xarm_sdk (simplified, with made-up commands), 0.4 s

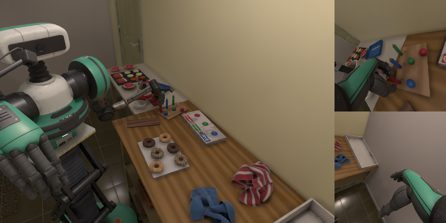R 447 -262 537, 0 0 -100, 100 0 0, 96, tips 15 -12 123, 21 106 124, 4 106 125, -13 107 122, -28 104 102. L 97 670 79, -1 1 -100, 36 -93 -1, 28, tips 15 -26 124, 23 -68 125, 6 -68 125, -10 -40 66, -21 -39 60. Base. Camera 785 -367 841, -44 71 -55, 85 53 0
right.set_servo_cartesian([447.3, -262.3, 537.3, 179.8, 0.0, 90.0])
right.set_gripper_position(850)
right.move_thumb(14.9, -12.0, 123.1)
right.move_index(21.1, 105.6, 124.2)
right.move_middle(3.9, 106.3, 125.3)
right.move_ring(-12.6, 106.7, 121.6)
right.move_little(-28.2, 104.3, 102.2)
left.set_servo_cartesian([96.9, 669.6, 78.7, -179.2, 0.5, 21.3])
left.set_gripper_position(247)
left.move_thumb(14.9, -25.5, 124.3)
left.move_index(23.5, -68.3, 125.2)
left.move_middle(6.0, -68.5, 124.8)
left.move_ring(-9.9, -40.0, 65.9)
left.move_little(-20.9, -39.0, 59.6)
base.move(0.0, 0.0, 0.0)

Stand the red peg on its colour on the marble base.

right.set_servo_cartesian([447.6, -262.3, 537.2, 179.8, 0.0, 90.0])
left.set_servo_cartesian([94.7, 671.2, 77.6, -179.2, 0.5, 21.8])
left.set_gripper_position(100)
left.move_thumb(14.9, -34.7, 124.3)
left.move_index(23.5, -59.0, 125.2)
left.move_middle(6.0, -60.1, 124.8)
left.move_ring(-10.1, -40.8, 66.1)
left.move_little(-21.2, -39.0, 59.0)
